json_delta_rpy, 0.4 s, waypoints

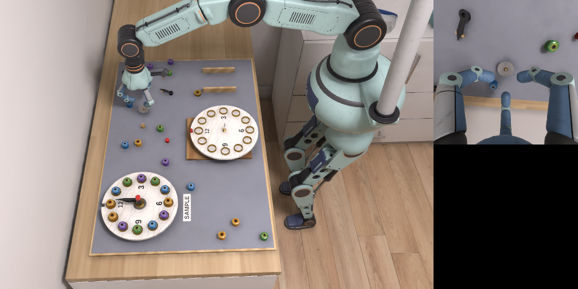R 679 57 66, 0 0 -100, 40 92 0, 41, tips 0 -29 133, 25 15 133, -24 14 133. Base. Camera 469 1031 1126, -3 -59 -81, -100 4 0

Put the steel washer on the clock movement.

{"arm": {"position": {"x": -2.9, "y": 0.1, "z": -45.2}, "thumb": {"thumb_x": 0.0, "thumb_y": 0.1, "thumb_z": 0.0}, "index": {"index_x": 0.2, "index_y": 0.3, "index_z": -0.1}, "middle": {"middle_x": -0.4, "middle_y": 0.1, "middle_z": 0.1}}, "base": {"forward": 0.1, "left": 0.0, "turn_left": 0.0}}
